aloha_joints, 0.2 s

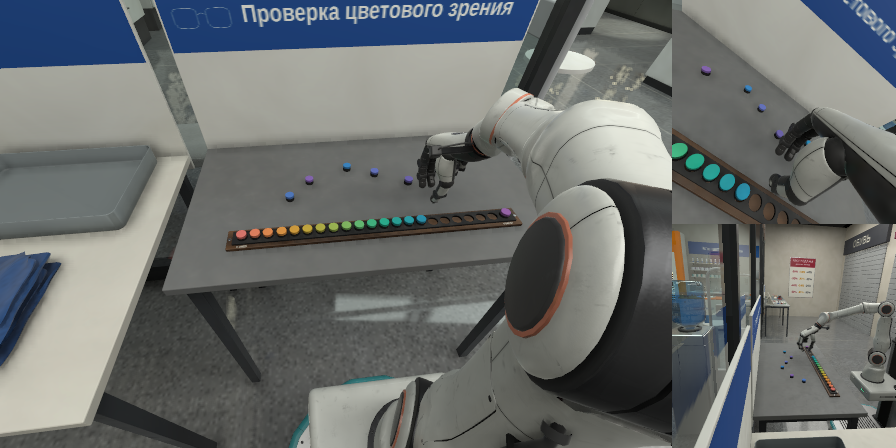R joints 27 -5 116 19 44 -59, 561 -158 78, 3 0 -100, 100 3 3, 35, tips 22 38 176, 33 94 178, 9 95 178, -14 57 92, -31 56 81. Torso joints 318. Base. Camera 19 147 564, 67 -8 -73, -11 -99 0
[0.475, -0.090, 2.028, 0.326, 0.765, -1.034, 0.26, 0.022, 0.038, 0.176, 0.033, 0.094, 0.178, 0.009, 0.095, 0.178, -0.014, 0.057, 0.092, -0.031, 0.056, 0.081, 0.318, 0.000, 0.000, 0.000]

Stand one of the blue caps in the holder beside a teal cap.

[0.483, 0.056, 1.868, 0.324, 0.773, -1.036, 0.25, 0.022, 0.039, 0.176, 0.033, 0.094, 0.178, 0.009, 0.094, 0.178, -0.014, 0.057, 0.093, -0.030, 0.056, 0.083, 0.318, 0.000, 0.000, 0.000]
